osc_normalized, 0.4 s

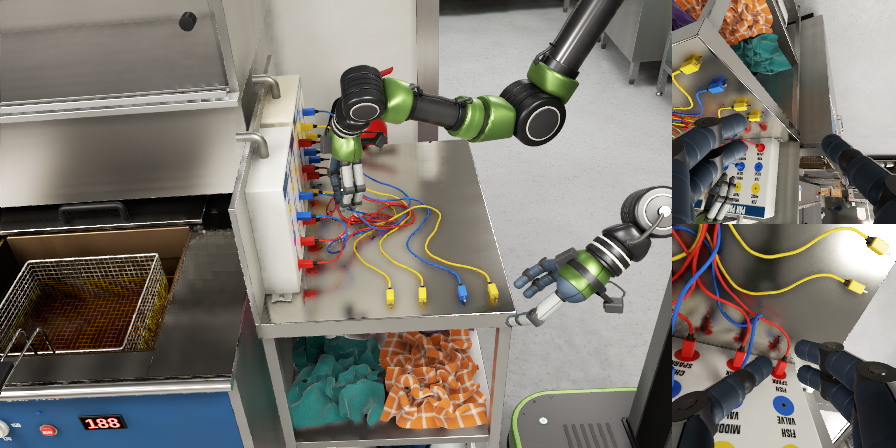R 625 -83 157, 9 20 -98, -45 88 14, 18, tips 0 -18 145, 12 17 147, -12 18 147. L 343 206 140, 62 -29 -73, 42 91 0, 60, tips 0 39 145, 12 -38 147, -12 -38 147. Base. Camera 557 952 878, 7 -80 -60, -100 -2 -9

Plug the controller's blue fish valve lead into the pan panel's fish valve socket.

[-0.552, 0.283, -0.059, -0.044, -0.058, 0.720, 0.71, 0.000, 0.000, 0.000, 0.000, 0.000, 0.000, 0.000, 0.000, 0.000, 0.000, 0.000, 0.000, 0.000, 0.000, 0.000, 0.04, 0.000, 0.000, 0.000, 0.000, 0.000, 0.000, 0.000, 0.000, 0.000, 0.000, 0.000, 0.000]
